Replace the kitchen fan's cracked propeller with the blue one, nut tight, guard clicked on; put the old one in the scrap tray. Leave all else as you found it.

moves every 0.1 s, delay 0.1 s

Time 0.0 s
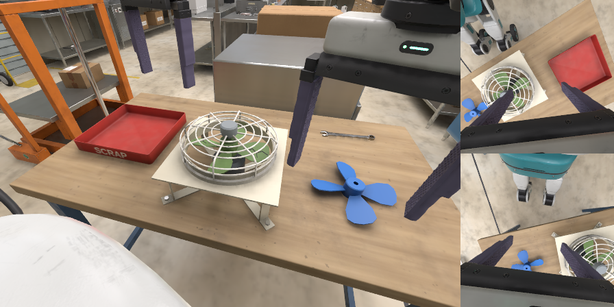C541 R538549292500600500421500561128e585493235 L467541361500600500421500561128e416489309 E537540

hold
R500498500 L500498500
R500492500e500492500 L500492500e500492500
R500483500e500483500 L500483500e500483500
R500477500e500478500 L500477500e501478500
R500475500e499478500 L500475500e501478500
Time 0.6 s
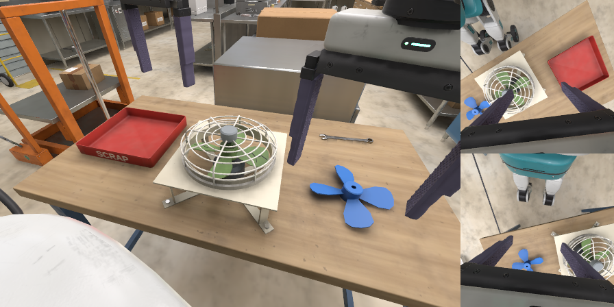C541 R538548292500600500421500561128e585493235 L467541362500600500421500561128e416489309 E537540

R500476500e499478500 L500477500e501478500
R500479500e500479500 L500479500e500479500
R500479500e500479500 L500479500e500479500
R500479500e500479500 L500479500e500479500
R500481500e500479500 L500480500e500479500
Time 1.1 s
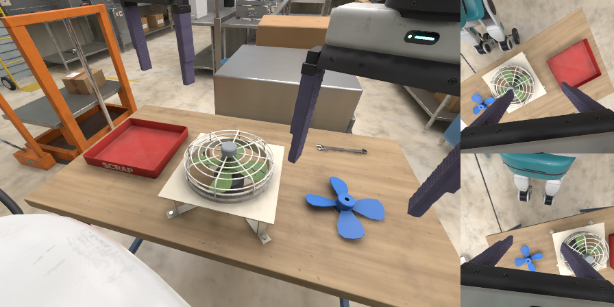C541 R538548292500600500421500561128e585493235 L468540362500600500421500561128e417489309 E537540

R500486500e502481500 L500486500e498481500
R500493500 L500494500
L500499500
hold
hold
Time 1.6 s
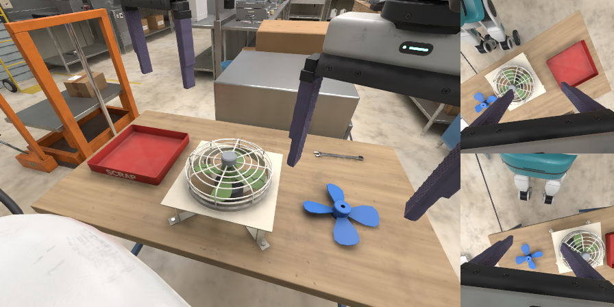C541 R538549292500600500421500561128e585493235 L467541362500600500421500561128e416489309 E537540

hold
hold
B500500506
B500500518
B500500533
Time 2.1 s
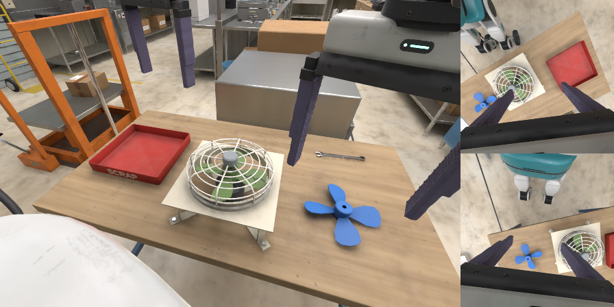C541 R538549292500600500421500561128e585493235 L467541362500600500421500561128e416489309 E537540

L498500500 B500500545
R499500500 B500500555
R499500500 B500500564
L499500500 B500500570
B500500573
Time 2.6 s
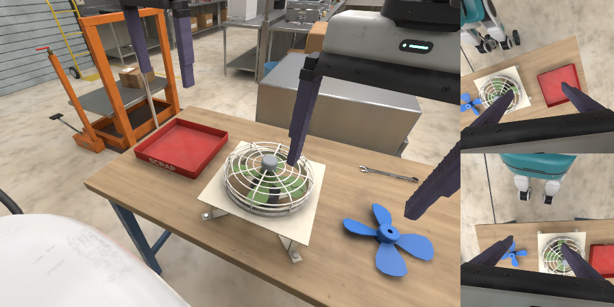C541 R538549292500600500421500561128e585493235 L467541361500600500421500561128e416489309 E537540

B500500573
R500500500 B500500570
B500500564
B500500557
B500500547
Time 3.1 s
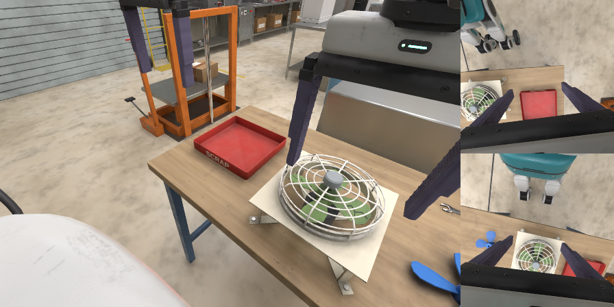C541 R538549292500600500421500561128e585493235 L467541362500600500421500561128e416489309 E537540

B500500534
R501500500 L501500500 B500500521
L502500500 B501500508
B509500502
R501500500 L502500500 B522500503
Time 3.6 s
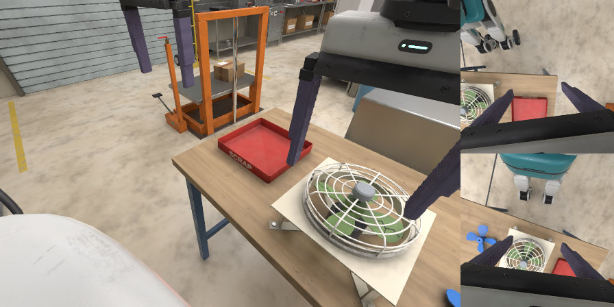C540 R538549293500600500421500561128e585493236 L467541362500600500421500561128e416489309 E537540

B537500507
B548501510
B556501512
B558501512
B557500511
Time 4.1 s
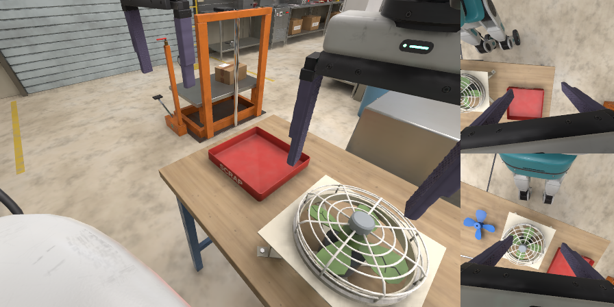C541 R538549292500600500421500561128e585493235 L468541361500600500421500561128e416489309 E537540

B551500510
B542500509
B529500506
B514500503
hold
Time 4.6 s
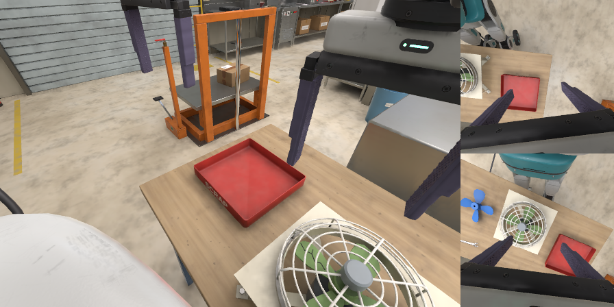C541 R538549292500600500421500561128e585493235 L468542361500600500421500561128e416489308 E537540

hold
L499499499
hold
hold
hold
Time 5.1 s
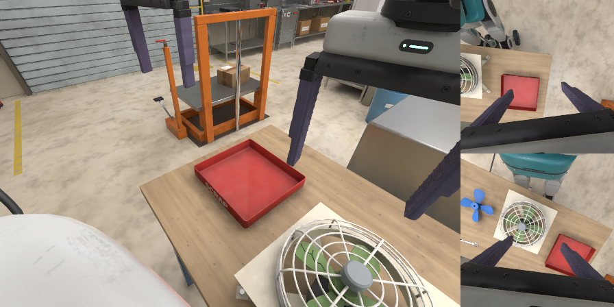C541 R538549292500600500421500561128e585493235 L467541361500600500421500561128e416489309 E537540

hold
E490503
E465511
E432522
E402532
E385537
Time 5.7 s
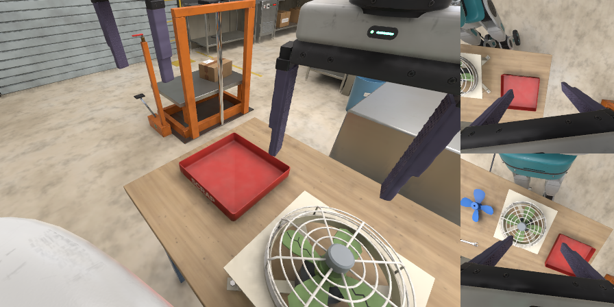C544 R525548299500600500411500546128e582492251 L444540354500600500411500546128e403488293 E527543

E385537
E404531
E437520
hold
hold
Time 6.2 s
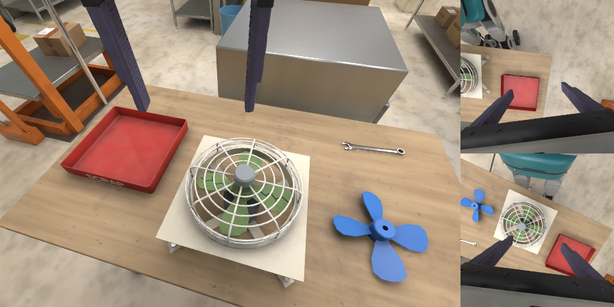C553 R487544303500600500400500496128e560488290 L389536311500600500400500496128e383484238 E498553

hold
hold
hold
hold
R509513499500500500460
R517525499500500500460
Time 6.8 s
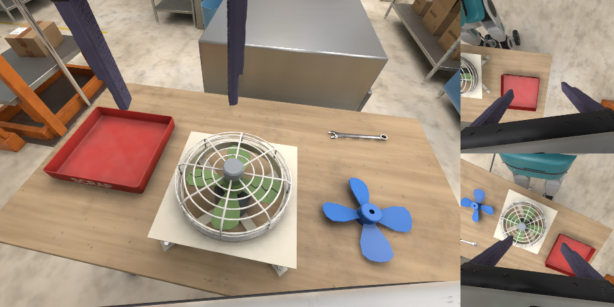C554 R486546303500600500400500494128e560489292 L387536309500600500400500494128e383484235 E496553

R522531499500500500460
R523532498
R521530498500500500460
R518526499500500500476
R516522499e515507501
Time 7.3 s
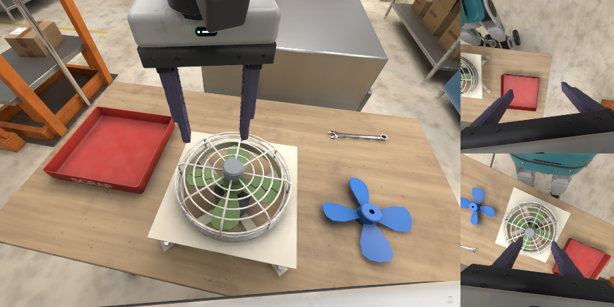C554 R498562302500600501400500494065e573495295 L387536309500600500400500494128e383484235 E496553

R513519498e513505500
R510515499e509505501
R508511499
R504505500
R501501500
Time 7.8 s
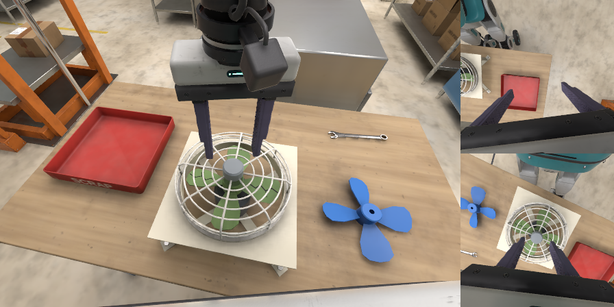C554 R503570302500600500400500494065e578498296 L387536309500600500400500494128e383484235 E496553

R500500500
hold
R500502500
R500513500
R500524500
R501526500499500500500
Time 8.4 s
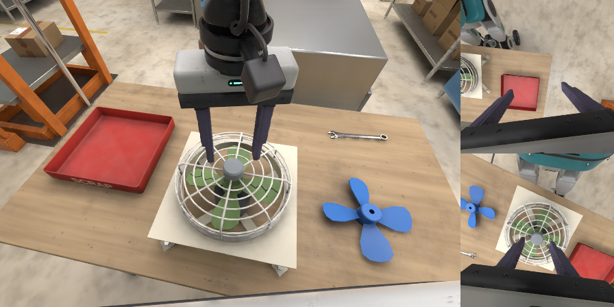C554 R503575302500600500400500494065e577500297 L387536309500600500400500494128e383484235 E496553

R500523500
R500518500
R500513499
R500507500
hold
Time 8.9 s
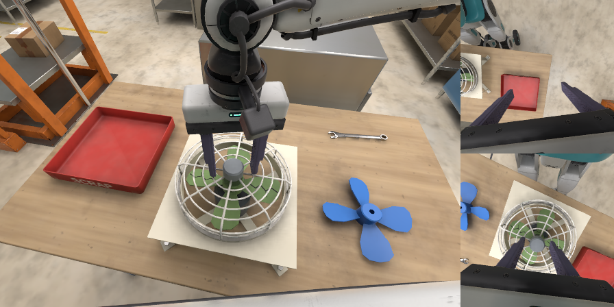C554 R503584302500600500400500494065e577505299 L387536309500600500400500494128e383484235 E496553

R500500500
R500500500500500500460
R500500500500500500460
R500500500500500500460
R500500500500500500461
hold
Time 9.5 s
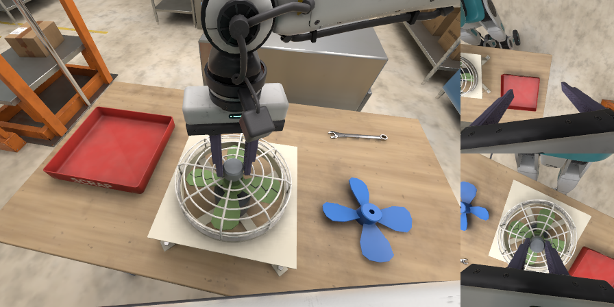C554 R503584302500600500400500494039e577505299 L387536309500600500400500494128e383484235 E496553

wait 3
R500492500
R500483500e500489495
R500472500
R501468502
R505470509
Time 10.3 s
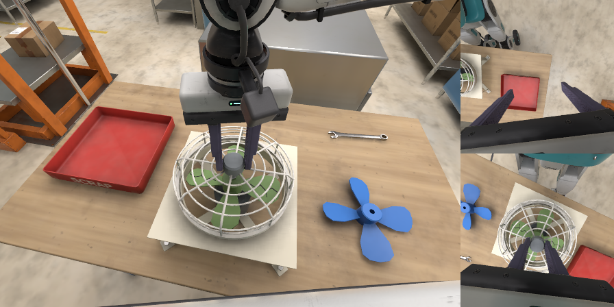C554 R503575302500600500400500493040e578500297 L387536309500600500400500494128e383484235 E496553

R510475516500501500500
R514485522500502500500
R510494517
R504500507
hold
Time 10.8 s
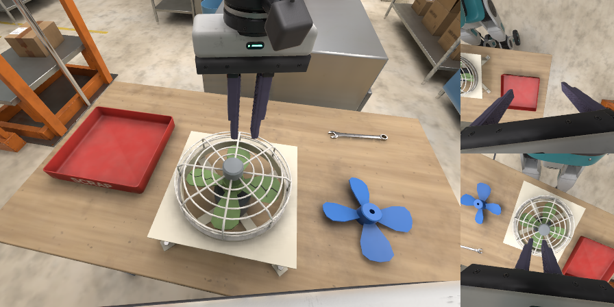C554 R508566310499600500400499495023e582499295 L387536309500600500400500494128e383484235 E496553

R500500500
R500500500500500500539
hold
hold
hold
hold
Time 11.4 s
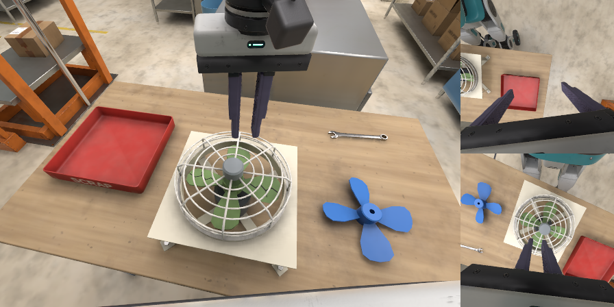C554 R508566310500600500400500495042e582499295 L387536309500600500400500494128e383484235 E496553

hold
hold
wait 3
R495510492
R490520484
R489523482
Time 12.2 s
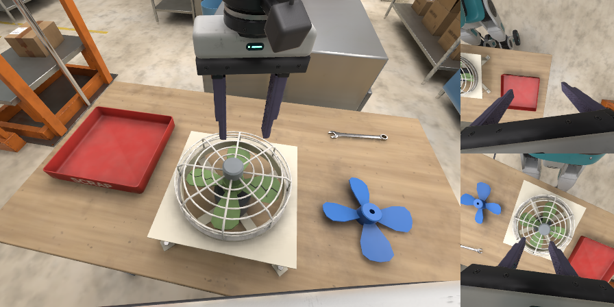C554 R506569307500600500400500495062e580500296 L387536309500600500400500494128e383484235 E496553

R491522484
R494522490
R497520496
R499516499
R500513500
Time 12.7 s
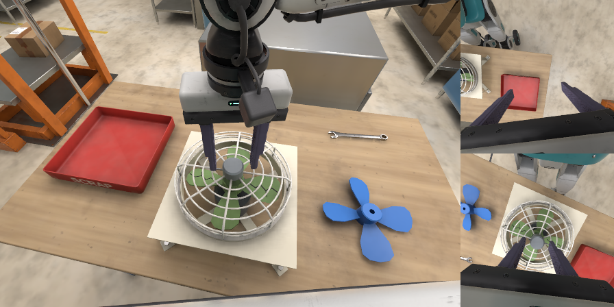C554 R503581302500600500400500495062e577504299 L387536309500600500400500494128e383484235 E496553

R500507500
hold
hold
R500500500500500500461
hold
hold
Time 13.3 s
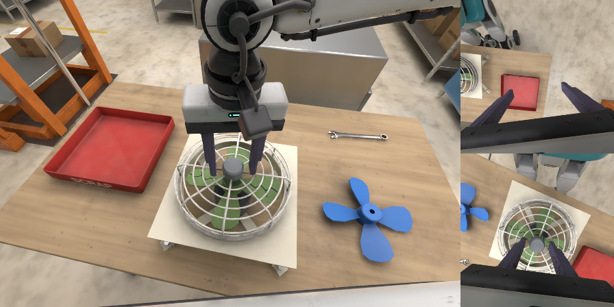C554 R503584302500600500400500495051e577505299 L387536309500600500400500494128e383484235 E496553

hold
hold
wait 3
R500492500
R500483500e501489495
R500474500
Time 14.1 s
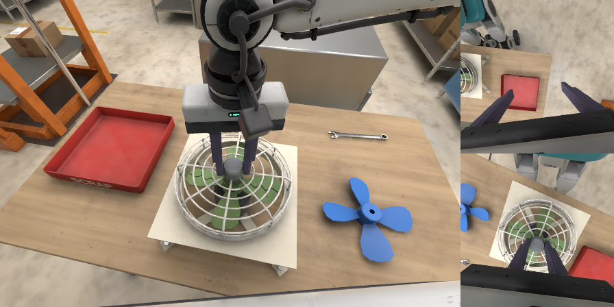C554 R503581302500600500400500495038e577503298 L387536309500600500400500494128e383484235 E496553

R501468502
R505469509
R510474515500501500500
R514484522500502500500
R517493528
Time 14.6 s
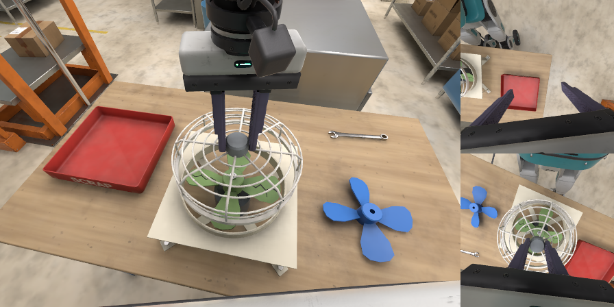C554 R506566306500600500400500496038e581499295 L387536309500600500400500494128e383484235 E496553

R521499535500502500500
R525500541501503500500e512505499
R529500547501503500500e510505499
R532499552501503500500e507508501
R533500554500504499500e503510503
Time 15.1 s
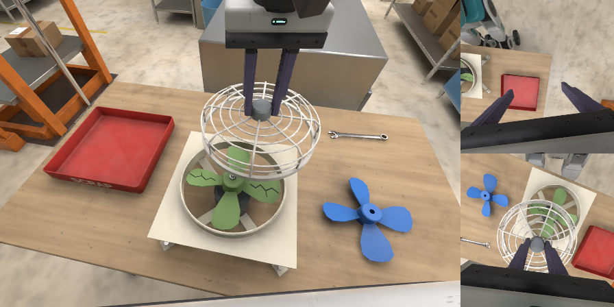C554 R519566328499600499400499501038e587503295 L387536309500600500400500494128e383484235 E496553

R533500554501504499500e497508505
R532500552501503500500e494507505
R530503550501503500500
R527514545501503499500
R522527538502503499500
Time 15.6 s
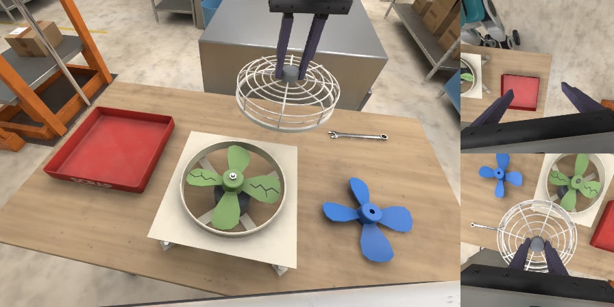C554 R537567357499600498400499507038e582509299 L387536309500600500400500494128e383484235 E496553

R513541525
R506550511
R501550503
R499545501500500500500
R499538500
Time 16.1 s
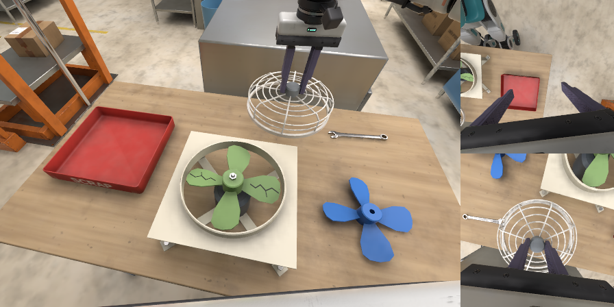C554 R542591366500600500400500509038e582522302 L387536309500600500400500494128e383484235 E496553

R499532500
R499524499
R500517499500500500522
R500509500
hold
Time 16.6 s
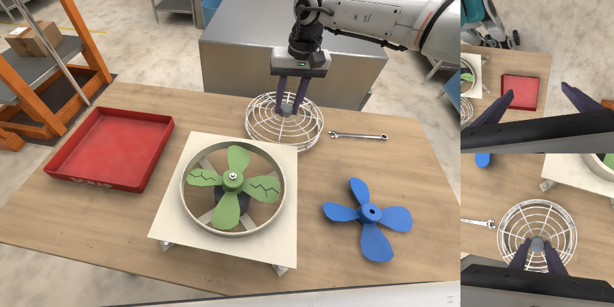C554 R542606366500600499400500509038e582528303 L387536309500600500400500494128e383484235 E496553

hold
hold
hold
R500490500
R501481500500500500474
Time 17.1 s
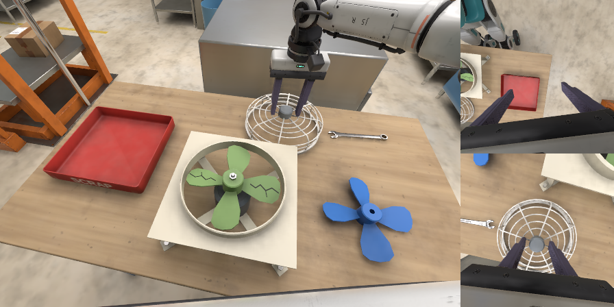C554 R542604366500600500400500509060e582527303 L387536309500600500400500494128e383484235 E496553

R504480499500502500500
R507485498500505500500e506488497
R511491498500509500500
R516496497500513500500
R523500496500518500500
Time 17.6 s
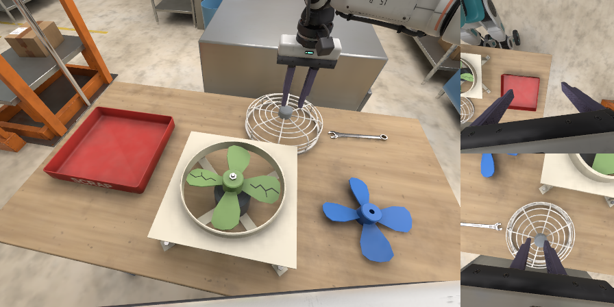C554 R547597365500600500403500522034e586522301 L387536309500600500400500494128e383484235 E496553

R529501495500523500500
R536501493500529500500
R542501492500534500500
R545501492499536500500
R546501492499536500500
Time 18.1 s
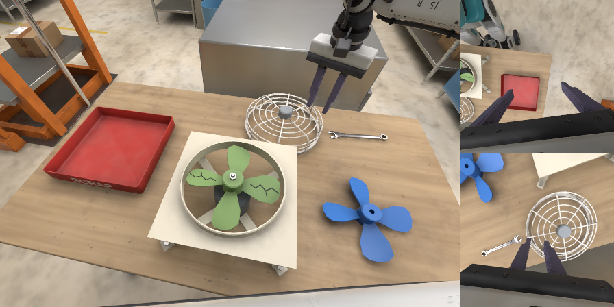C554 R568598361500600500430500572034e601522294 L387536309500600500400500494128e383484235 E496553

R546501492500537500500
R544502492500536500500
R540501493500532500500
R535501494500528500500e514497488
R528501495500522500500
